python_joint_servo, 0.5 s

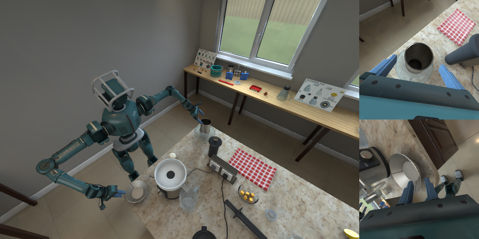R joints 108 87 -132 112 -66 42 -148, 390 -321 72, 26 54 -80, -34 -72 -60, 30. L joints 118 100 -113 119 -126 71 -124, 427 533 219, 57 36 -74, 54 -84 0, 110. Torso joints 498. Base. Camera 973 -314 1161, -51 51 -69, 73 68 -3
right.servo_j([1.879, 1.525, -2.309, 1.962, -1.147, 0.725, -2.588])
right.gripper.move(0.030)
left.servo_j([2.060, 1.751, -1.971, 2.074, -2.206, 1.231, -2.167])
left.gripper.move(0.110)
torso.move(0.498)
base.move(0.000, 0.000, 0.000)

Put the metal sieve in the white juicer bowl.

right.servo_j([1.576, 1.389, -2.140, 1.901, -1.148, 0.566, -2.582])
left.servo_j([2.056, 1.751, -1.967, 2.074, -2.205, 1.230, -2.166])
